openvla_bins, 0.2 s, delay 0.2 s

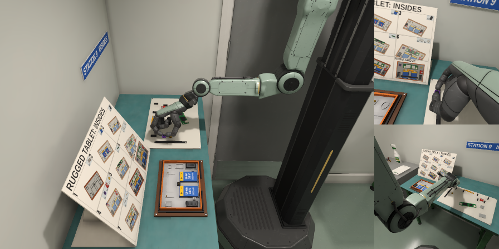R -100 51 1105, -15 97 19, -97 -18 15, 3, tips 22 40 129, 24 69 131, 8 55 76, -13 52 67. Camera 761, 3 -79 -61

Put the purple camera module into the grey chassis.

132 146 100 129 120 126 0 128 128 128 128 128 128 128 128 128 128 128 128
